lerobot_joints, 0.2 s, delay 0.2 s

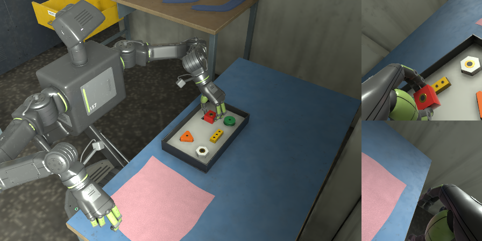R joints 92 73 -68 106 -105 83 -145, 490 -368 142, 0 0 -100, 100 -5 0, 57, tips 15 11 124, 24 82 125, 6 83 125, -10 40 66, -22 39 59. L joints 82 52 -61 116 63 -92 55, 491 204 104, 0 0 -100, -100 3 0, 34, tips 15 -22 124, 24 -72 125, 6 -72 125, -10 -42 56, -22 -41 51. Torso joints 302. Base. Camera 945 -641 983, -42 59 -69, 82 58 0
{"right_j1.pos": 92.1, "right_j2.pos": 72.5, "right_j3.pos": -67.9, "right_j4.pos": 106.3, "right_j5.pos": -104.6, "right_j6.pos": 82.9, "right_j7.pos": -144.8, "right_grip.pos": 59, "right_thumb_x.pos": 14.9, "right_thumb_y.pos": 10.8, "right_thumb_z.pos": 124.4, "right_index_x.pos": 23.7, "right_index_y.pos": 82.2, "right_index_z.pos": 125.4, "right_middle_x.pos": 5.9, "right_middle_y.pos": 82.9, "right_middle_z.pos": 125.3, "right_ring_x.pos": -9.9, "right_ring_y.pos": 40.4, "right_ring_z.pos": 65.6, "right_little_x.pos": -21.6, "right_little_y.pos": 39.3, "right_little_z.pos": 59.4, "left_j1.pos": 81.6, "left_j2.pos": 52.0, "left_j3.pos": -61.4, "left_j4.pos": 116.4, "left_j5.pos": 62.9, "left_j6.pos": -92.0, "left_j7.pos": 55.4, "left_grip.pos": 36, "left_thumb_x.pos": 15.0, "left_thumb_y.pos": -22.2, "left_thumb_z.pos": 124.0, "left_index_x.pos": 23.6, "left_index_y.pos": -71.6, "left_index_z.pos": 125.2, "left_middle_x.pos": 6.0, "left_middle_y.pos": -71.7, "left_middle_z.pos": 125.0, "left_ring_x.pos": -9.9, "left_ring_y.pos": -42.4, "left_ring_z.pos": 55.7, "left_little_x.pos": -21.8, "left_little_y.pos": -41.3, "left_little_z.pos": 50.8, "t1.pos": 301.9, "forward.pos": 0.0, "left.pos": 0.0, "turn_left.pos": 0.0}

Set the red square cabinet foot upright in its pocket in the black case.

{"right_j1.pos": 91.9, "right_j2.pos": 72.5, "right_j3.pos": -68.0, "right_j4.pos": 106.2, "right_j5.pos": -104.7, "right_j6.pos": 82.7, "right_j7.pos": -144.8, "right_grip.pos": 59, "right_thumb_x.pos": 15.0, "right_thumb_y.pos": 10.1, "right_thumb_z.pos": 124.4, "right_index_x.pos": 23.8, "right_index_y.pos": 83.0, "right_index_z.pos": 125.4, "right_middle_x.pos": 5.9, "right_middle_y.pos": 82.9, "right_middle_z.pos": 125.3, "right_ring_x.pos": -9.9, "right_ring_y.pos": 40.4, "right_ring_z.pos": 65.4, "right_little_x.pos": -21.4, "right_little_y.pos": 39.3, "right_little_z.pos": 59.5, "left_j1.pos": 76.9, "left_j2.pos": 65.6, "left_j3.pos": -58.2, "left_j4.pos": 125.1, "left_j5.pos": 66.2, "left_j6.pos": -88.2, "left_j7.pos": 53.6, "left_grip.pos": 21, "left_thumb_x.pos": 16.0, "left_thumb_y.pos": -42.2, "left_thumb_z.pos": 119.0, "left_index_x.pos": 22.6, "left_index_y.pos": -60.8, "left_index_z.pos": 122.4, "left_middle_x.pos": 5.8, "left_middle_y.pos": -61.3, "left_middle_z.pos": 121.6, "left_ring_x.pos": -10.2, "left_ring_y.pos": -42.9, "left_ring_z.pos": 55.2, "left_little_x.pos": -21.1, "left_little_y.pos": -40.6, "left_little_z.pos": 51.4, "t1.pos": 302.4, "forward.pos": 0.1, "left.pos": 0.1, "turn_left.pos": 0.0}
